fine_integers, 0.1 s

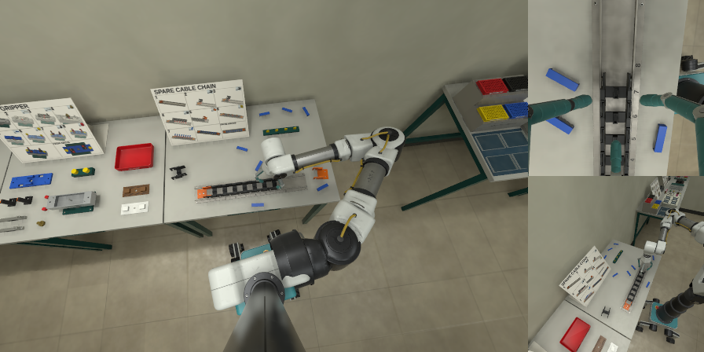R 380 -161 83, -1 -1 -100, -79 61 0, 75, tips 0 -44 199, 38 22 200, -38 22 199. Base. Camera 33 -24 1095, 35 -10 -93, -28 -96 0
37952,-16080,8275,13779,-28091,22,7470,0,-4385,19916,3766,2184,19958,-3804,2185,19929,0,0,0

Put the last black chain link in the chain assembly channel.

37985,-16352,8209,13782,-28100,-19,7455,0,-4364,19914,3753,2210,19956,-3741,2215,19924,-402,817,1
